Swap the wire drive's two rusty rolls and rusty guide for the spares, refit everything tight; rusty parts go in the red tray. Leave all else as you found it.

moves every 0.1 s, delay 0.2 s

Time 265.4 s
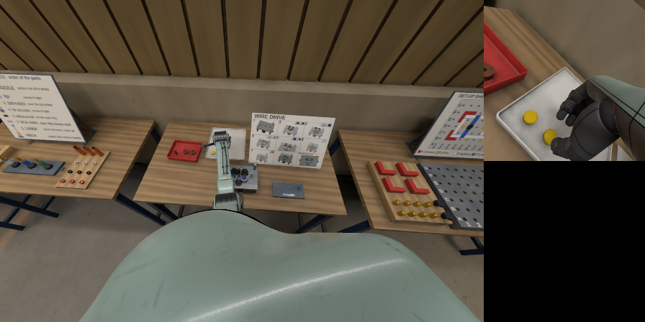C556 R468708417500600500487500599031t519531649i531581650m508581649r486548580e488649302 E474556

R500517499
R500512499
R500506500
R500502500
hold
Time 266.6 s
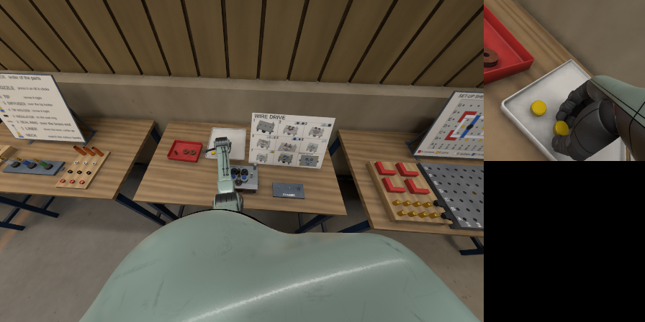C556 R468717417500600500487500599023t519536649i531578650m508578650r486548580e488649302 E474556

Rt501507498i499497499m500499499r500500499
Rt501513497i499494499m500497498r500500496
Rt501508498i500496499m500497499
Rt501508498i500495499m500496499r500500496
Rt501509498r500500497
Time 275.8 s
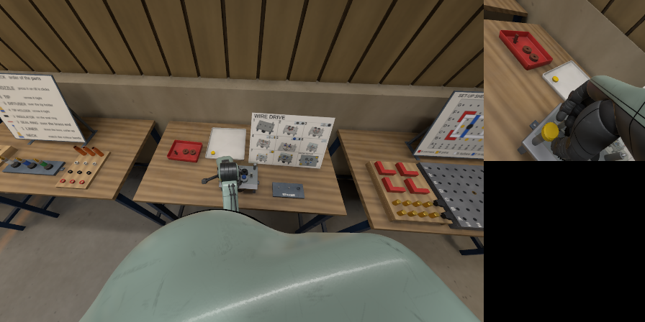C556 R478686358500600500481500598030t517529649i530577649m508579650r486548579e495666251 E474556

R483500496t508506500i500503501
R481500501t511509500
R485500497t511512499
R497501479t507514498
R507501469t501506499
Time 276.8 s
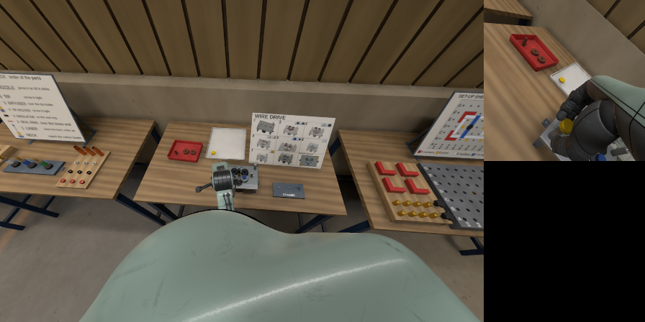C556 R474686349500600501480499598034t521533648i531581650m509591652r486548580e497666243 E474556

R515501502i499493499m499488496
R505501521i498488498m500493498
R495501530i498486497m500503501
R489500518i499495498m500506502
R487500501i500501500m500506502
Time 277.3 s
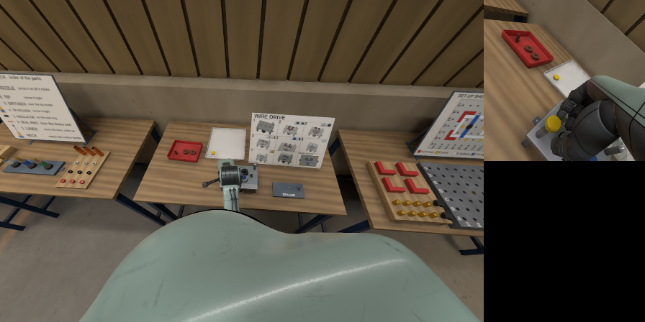C556 R479686356499600500481500598026t520532649i531580650m508574648r486548580e495666248 E474556

R485499494t504505500i500503501
R482500496t508506500
R481501501t510509500
R485501497t510512499m500501500
R497500479t506513498
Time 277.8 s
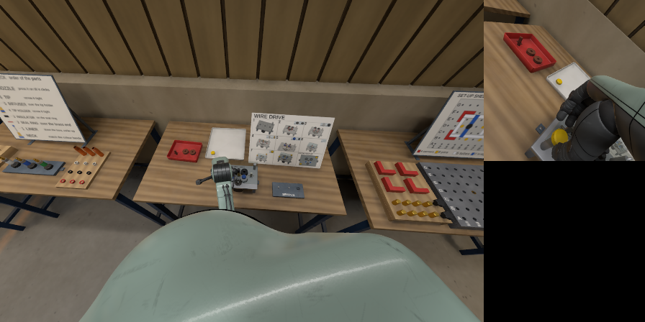C556 R472686356500600500481500598038t516523650i530580650m508580650r486548580e495666251 E474556

R508500469t501506499
R512499482t497498500
R514501498m500493498
R516502504t497496500m499486496
R517502502m499484496
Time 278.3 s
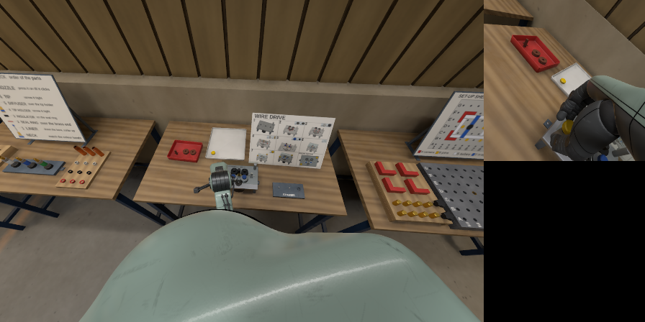C556 R473686348499600501480499598033t521535648i530580650m509593653r486548580e497666243 E474556

R518501498i500498500m499485496
R515500502i499493499m499488496
R505501521i498488498m500493498
R495502530i497486497m500503501
R489501518i499495499m500507502
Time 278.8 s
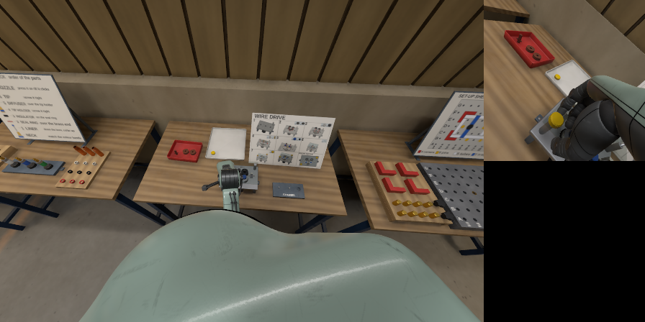C556 R480686351499600501481499598030t520532648i532587651m508574647r486548580e496666244 E474556

R486500501i500501500m500506502
R485499494t504505500i501503501m500503501
R483500496t508506501
R481500502t510509500
R485500497t510512499
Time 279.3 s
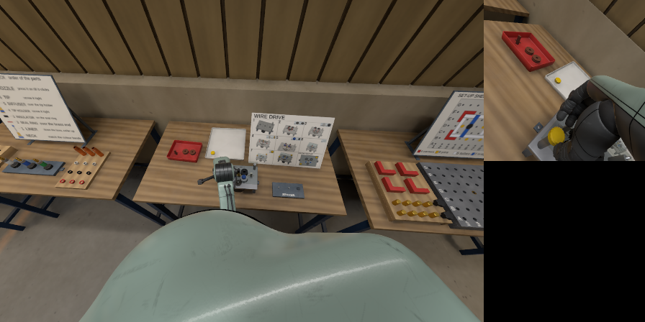C556 R474686356500600500481500598036t512525649i531580650m508580649r486548580e494666251 E474556

R497501479t507514498
R507500469t501506499
R512499482t497498500
R514500498
R516502504t497496500m499486497
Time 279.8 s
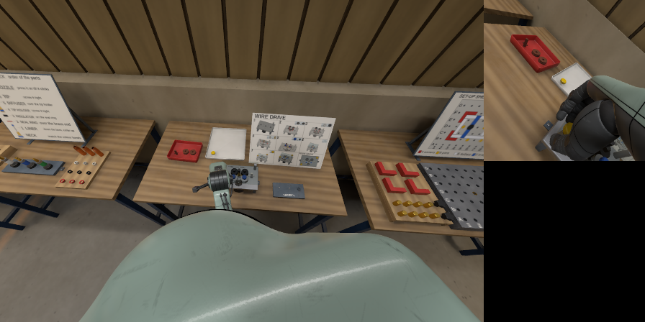C556 R471686348500600501481499598030t523536648i531580650m509591652r486548580e496666243 E474556

R517502502m499484496
R518501498m499485496
R515500502i498494499m499488496
R505501521i497488498m500494498
R495501531i497486497m500503501
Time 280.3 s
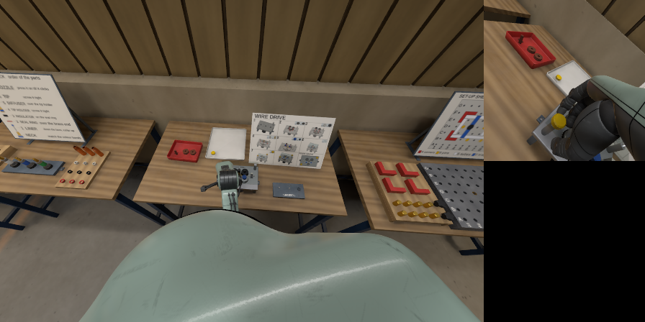C556 R479686349499600501481499598033t520532648i533591651m508577648r486548580e496666242 E474556

R489500518i499495499m501506502
R486500500i500501500m500506502
R485500494t504505500i501503501
R483500496t508506501
R481500501t511509500
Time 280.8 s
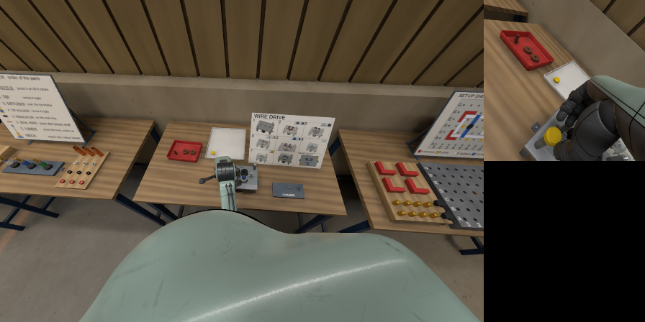C556 R475686356500600500481500598034t512526648i530579649m508580649r486548580e495666251 E474556

R484500501t511512499
R495500492t507514498
R506500485t502508498
R513500490t497499500
R514501499t496496500
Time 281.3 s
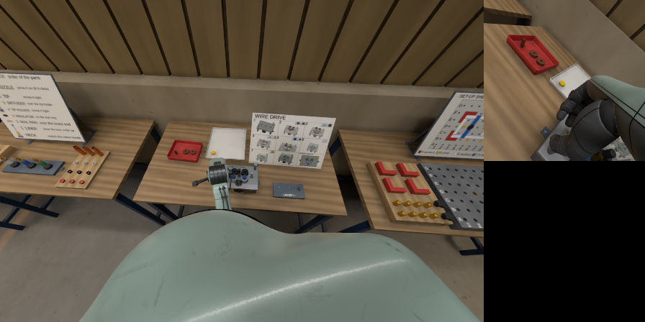C556 R470687353500600500481500598025t524536648i531580650m508580650r486548580e496666249 E474556

R509501503t496495501
R504501503
hold
R501500499
hold
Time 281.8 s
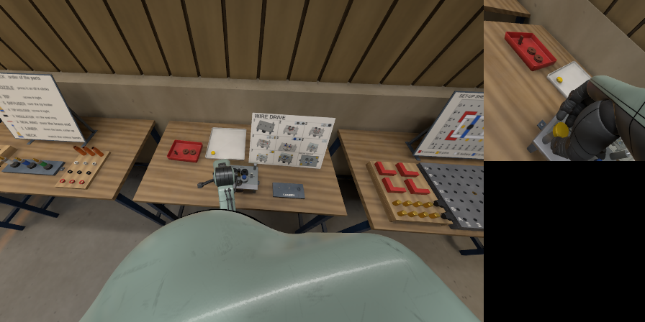C556 R475687353500600500481500598030t520532649i531580650m508580650r486548580e496666246 E474556

R500500500
R499500497
R497500490
R499499486
R505499492
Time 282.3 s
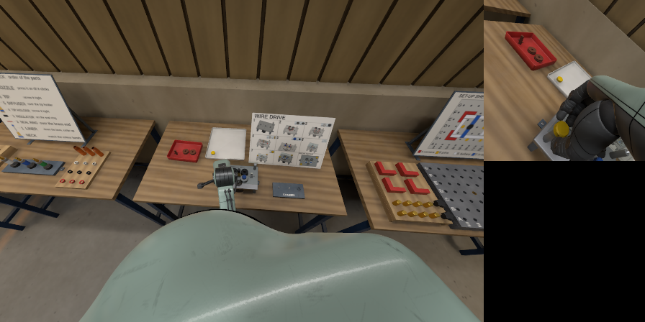C556 R475687351500600500481500598030t520532649i531581650m508582650r486548580e496666244 E474556

R511501497
R516500497i499495499m501492498
R515500503i498492499m501492498
R505500521i497487498m500497499
R496500530i497486498m500501500
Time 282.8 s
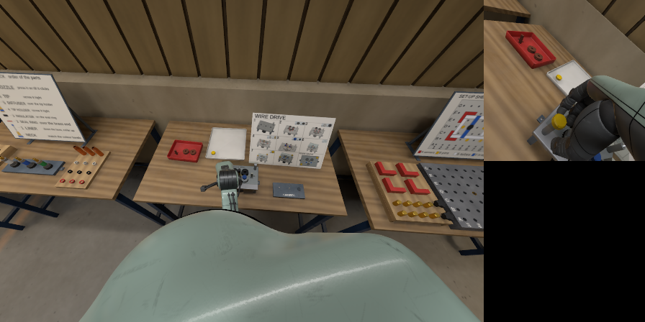C556 R480686350499600501481499598034t520531649i533590651m509579649r486548580e496666243 E474556

R489500517i499495499
R486501500i500502501
R485500494i501504501
R483500496t509506500
R481500501t511509500
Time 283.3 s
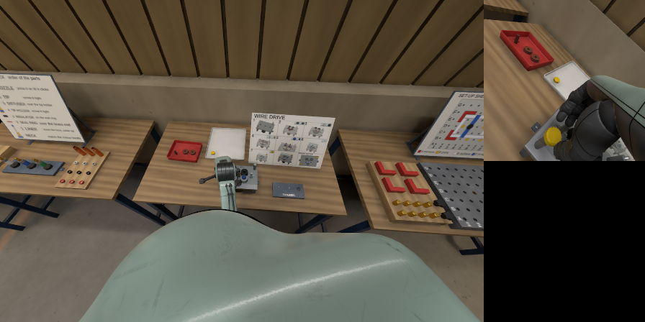C556 R475686357500600500481500598034t511526649i530579650m509580649r486548580e495666251 E474556

R485500497t512512499
R496500479t507514498
R507500469t501506499
R512500482t497498500
R514501498t496496501
